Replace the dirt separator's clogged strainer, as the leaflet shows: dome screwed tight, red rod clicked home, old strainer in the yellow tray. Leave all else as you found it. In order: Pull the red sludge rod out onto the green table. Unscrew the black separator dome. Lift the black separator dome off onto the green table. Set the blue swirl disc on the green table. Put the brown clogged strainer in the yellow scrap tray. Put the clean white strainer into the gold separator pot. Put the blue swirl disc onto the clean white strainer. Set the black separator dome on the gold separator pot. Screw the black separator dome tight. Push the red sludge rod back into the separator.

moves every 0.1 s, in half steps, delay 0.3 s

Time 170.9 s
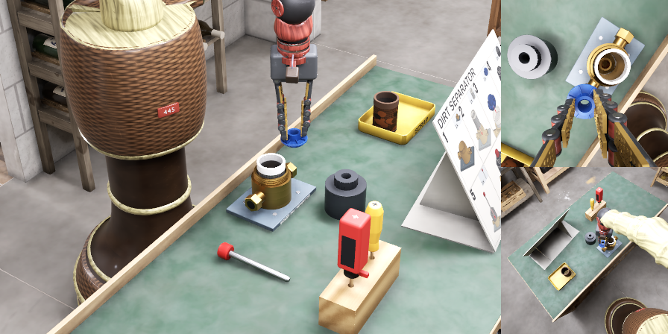C535 R514733616500600500400500503027e461604685

hold
hold
R500498502
R498498500
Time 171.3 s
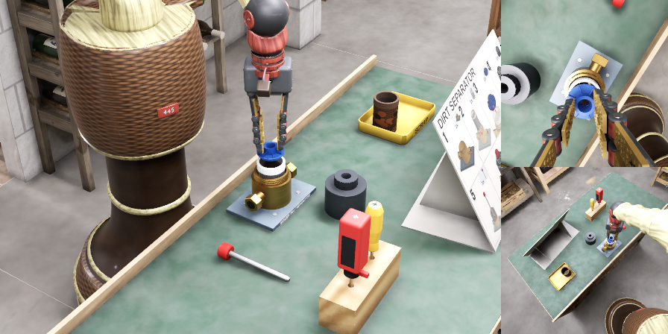C535 R503733606501600500400501507027e456605680

hold
R498502500
R500510500
R500518500
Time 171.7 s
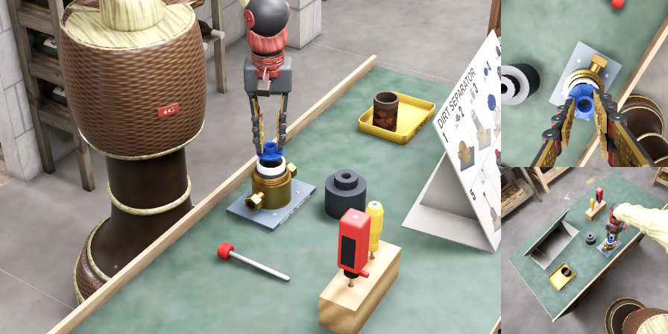C535 R504733606500600500400500507027e456605680

R500518500
R498514502
R496510502
R496508502
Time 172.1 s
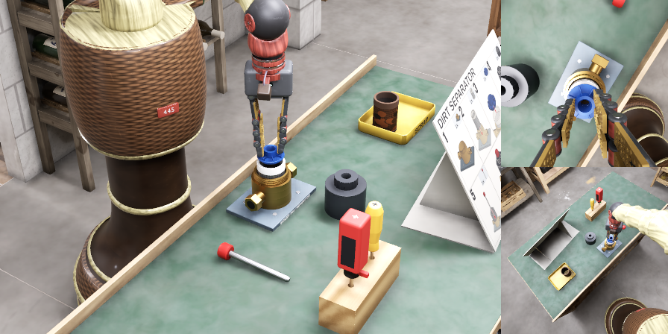C535 R504736606500600500400500507027e457606679

hold
hold
R496504502500500500516
hold
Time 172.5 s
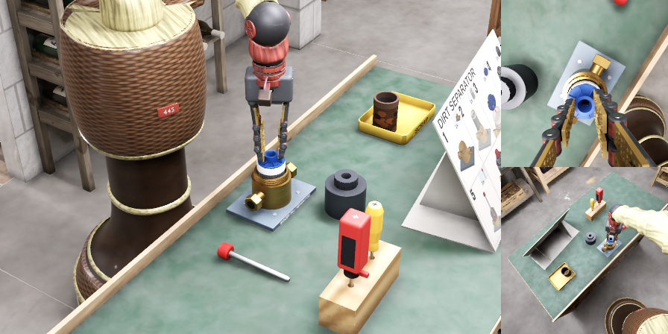C535 R504738606500600500400500507027e457607678

hold
hold
hold
hold
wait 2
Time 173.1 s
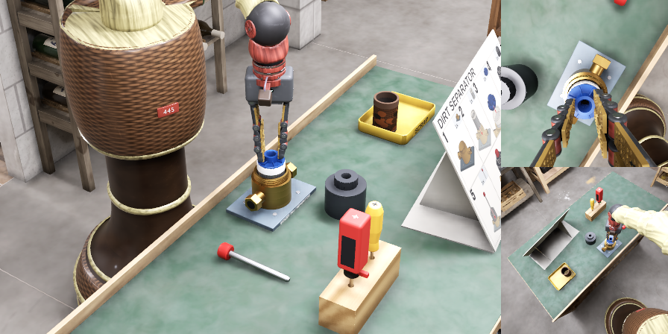C535 R504739606500600500400500507028e457608678

R498482502500500500509
R498460500
R508442498500500500540
R524438497500498500540
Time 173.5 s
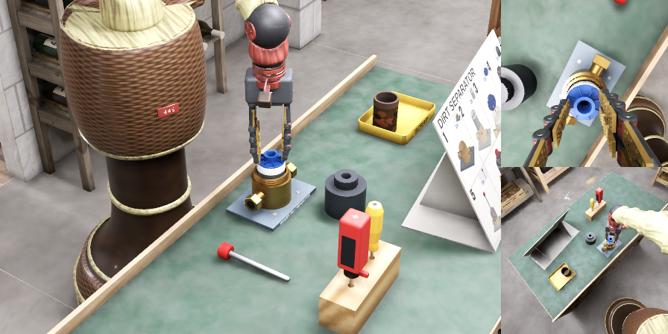C535 R504739606500600500400500507043e457608678

R552458491500494500540
R580490486500490500540
R594524484502490500535
R592548484500490500500
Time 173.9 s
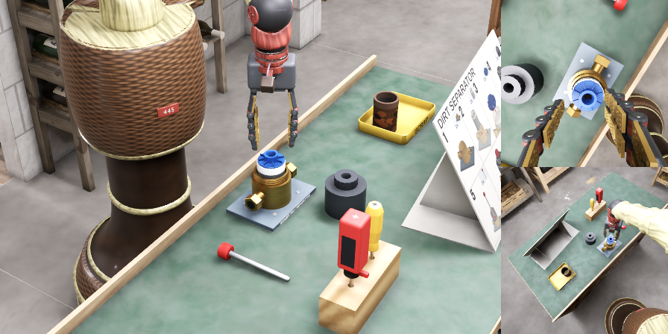C535 R506730606500600500400500506063e457604681

R586558486500488500500
R582558490498488498500
R570550490498490498500
R554538493
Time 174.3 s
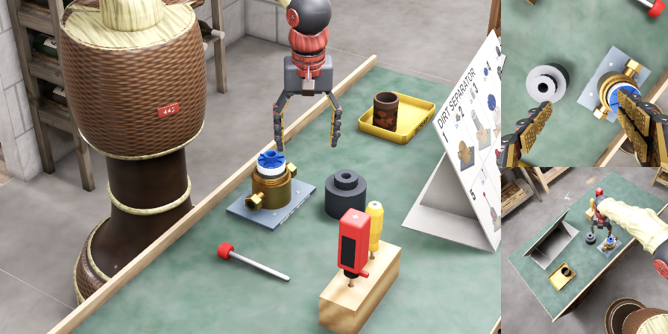C535 R525733602499600500400499499097e468615676

R532522495498496496500
R512508498
hold
R496496502500500500500
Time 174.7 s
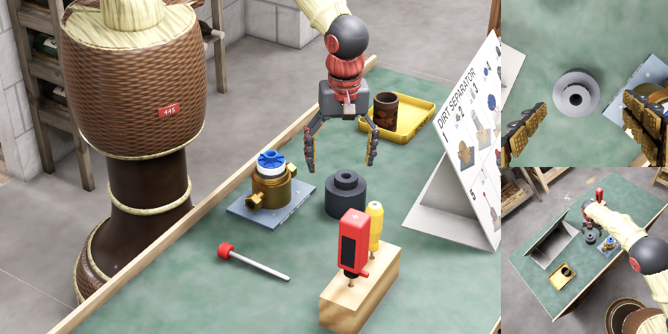C535 R540744600499600500400499493106e478629672

hold
hold
hold
R498516502500500498500
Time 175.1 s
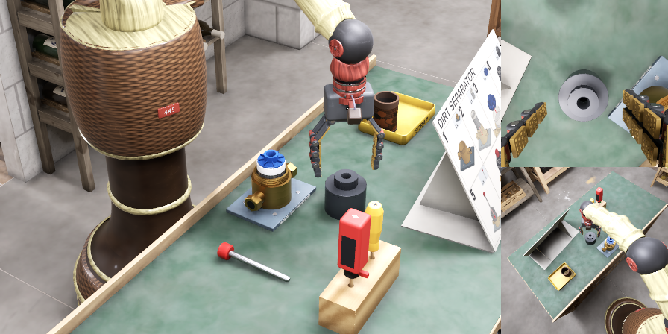C535 R542745599500600500400500491106e479630671

R498536502500500498492
R498548502
R498544502
R498534502
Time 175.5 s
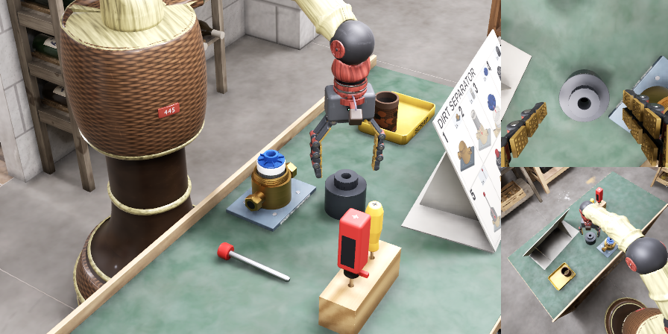C535 R542746599500600500400500491106e479631671

R496524502
R496510502
hold
hold
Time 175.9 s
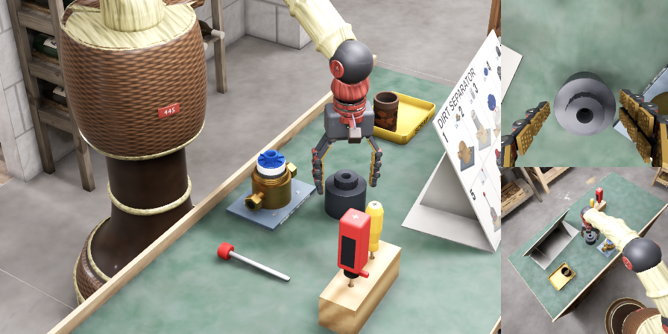C535 R542757600500600500400500491098e481636669

R498496500500500500472
hold
hold
hold
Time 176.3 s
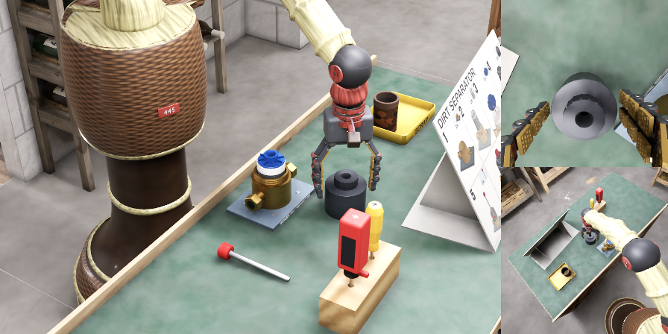C535 R542758600500600500400500491098e481637669

hold
hold
hold
hold
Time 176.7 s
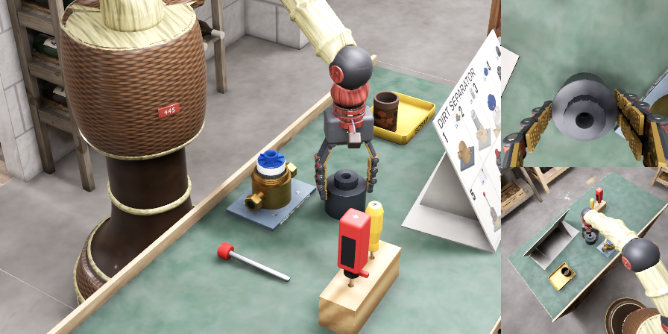C535 R542759600500600500400500491085e481637669

hold
hold
R496474502
R492450504
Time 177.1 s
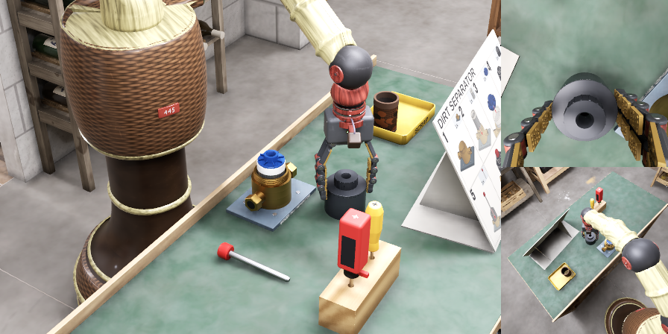C535 R542758600500600500400500491084e481637669

R482424504
R468414507
R458408507
R450408507
R444412509
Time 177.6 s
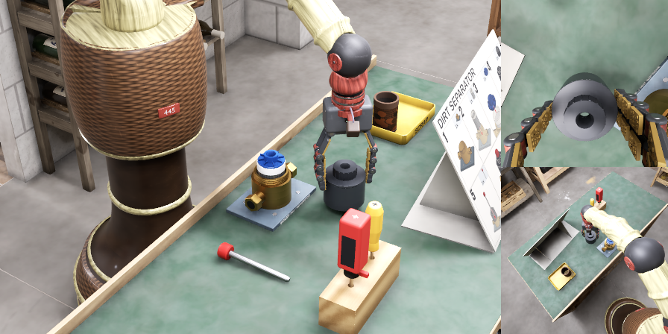C535 R541750600500600500400500491084e479631671

R438418509500498500500
R428432512
R416448514
R408472514502500502500
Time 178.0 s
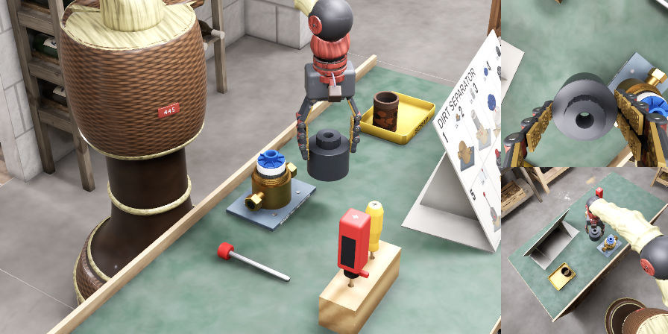C535 R531732602501600500400501491084e470617676

R408492514
R426508512
R448510509
R474504505
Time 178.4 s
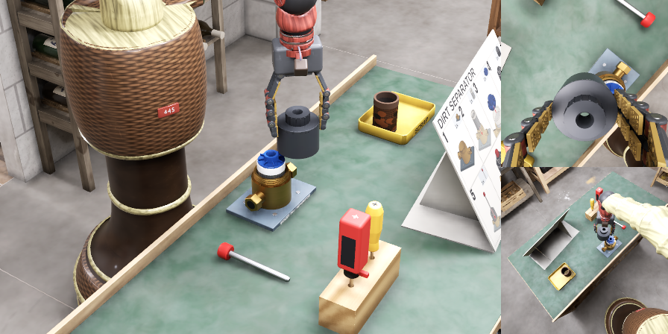C535 R515722604501600499400501490084e459605682

Re506502486
hold
hold
R496514502
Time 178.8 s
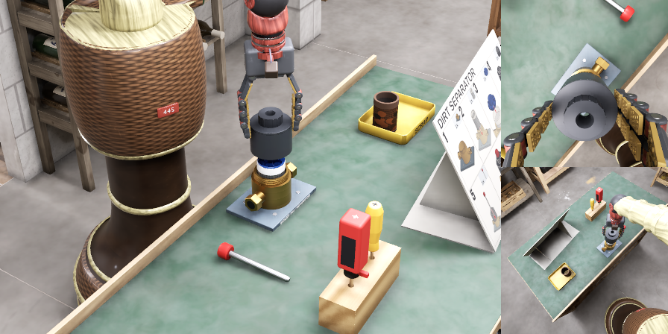C535 R504724606501600500400501490084e454601683

R496532502
R496546502
R498546500
R498542500
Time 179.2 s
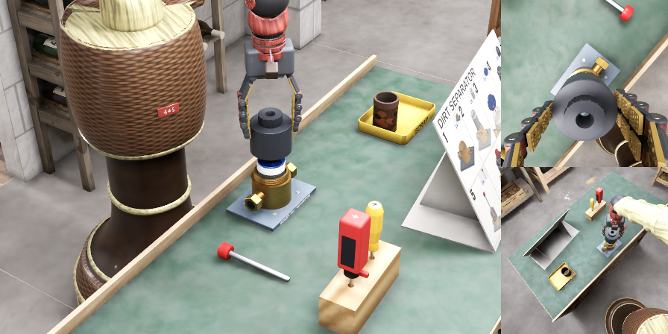C535 R504725606500600500400500490084e455601683

R498534502
R498524502
R496516502
R496506502
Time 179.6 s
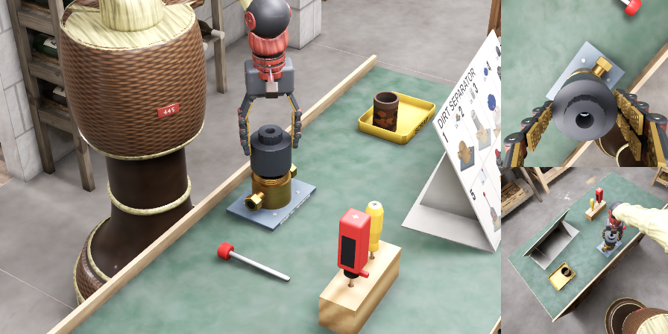C535 R504735606500600500400500490084e457606679

hold
hold
R498504502500546500500
R498504502500592498500
